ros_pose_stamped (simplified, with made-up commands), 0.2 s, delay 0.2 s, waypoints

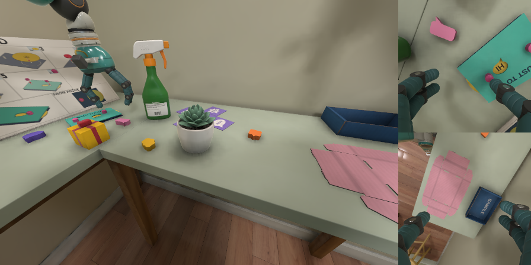R 364 -376 305, 0 0 -100, 100 3 0, 100, tips 0 -59 146, 12 58 146, -12 58 147. L 622 223 48, 1 -9 -100, -4 100 -9, 72, tips 0 45 145, 12 -44 147, -12 -44 147. Base. Head -6 31. Camera 184 -9 184, 85 -8 -52, -10 -100 0
right_pose: {position: {x: 0.3637, y: -0.3764, z: 0.3048}, orientation: {x: -0.697, y: -0.717, z: 0.000, w: 0.000}}
right_gripper: {position: 0.1003}
right_thumb: {thumb_x: 0.0000, thumb_y: -0.0593, thumb_z: 0.1457}
right_index: {index_x: 0.0115, index_y: 0.0582, index_z: 0.1464}
right_middle: {middle_x: -0.0115, middle_y: 0.0579, middle_z: 0.1467}
left_pose: {position: {x: 0.6219, y: 0.2235, z: 0.0482}, orientation: {x: -0.018, y: 0.999, z: -0.046, w: 0.002}}
left_gripper: {position: 0.0721}
left_thumb: {thumb_x: 0.0000, thumb_y: 0.0449, thumb_z: 0.1455}
left_index: {index_x: 0.0115, index_y: -0.0441, index_z: 0.1468}
left_middle: {middle_x: -0.0115, middle_y: -0.0443, middle_z: 0.1466}
base: {forward: 0.0000, left: 0.0000, turn_left: 0.000}
head: {pan: -0.098, tilt: 0.549}

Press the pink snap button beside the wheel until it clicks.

right_pose: {position: {x: 0.3642, y: -0.3759, z: 0.3050}, orientation: {x: -0.697, y: -0.717, z: -0.002, w: 0.005}}
right_gripper: {position: 0.1012}
right_thumb: {thumb_x: 0.0000, thumb_y: -0.0592, thumb_z: 0.1457}
right_index: {index_x: 0.0115, index_y: 0.0586, index_z: 0.1463}
right_middle: {middle_x: -0.0115, middle_y: 0.0582, middle_z: 0.1466}
left_pose: {position: {x: 0.6231, y: 0.2153, z: 0.0462}, orientation: {x: -0.018, y: 0.998, z: -0.057, w: 0.000}}
left_gripper: {position: 0.0718}
left_thumb: {thumb_x: 0.0000, thumb_y: 0.0450, thumb_z: 0.1454}
left_index: {index_x: 0.0115, index_y: -0.0440, index_z: 0.1469}
left_middle: {middle_x: -0.0115, middle_y: -0.0442, middle_z: 0.1467}
head: {pan: -0.086, tilt: 0.547}
